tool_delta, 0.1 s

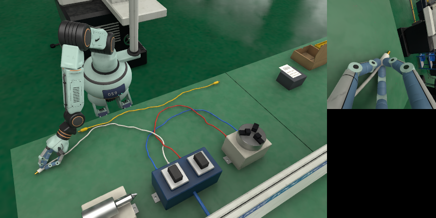R -498 934 491, -51 61 -61, -86 -38 34, 6, tips 0 -10 147, 10 6 148, -10 7 147. Base. Camera 951, 2 74 67, 100 -3 0

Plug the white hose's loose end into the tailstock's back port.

R506503495500500500494t500506497i491494495m507495496 B500500500
